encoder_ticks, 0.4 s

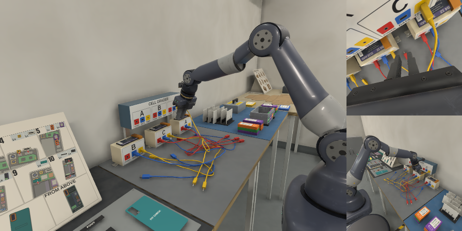R joints 9 43 63 -3 48 6, 687 -110 131, 42 -10 -90, -23 -97 0, 17. Torso joints 417. Base. Camera 141 654 410, 59 -76 -28, -80 -60 -4
2154,2540,2769,2019,2595,2111,17,417,0,0,2048

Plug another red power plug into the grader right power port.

2146,2598,2821,1984,2489,2179,17,417,0,0,2048
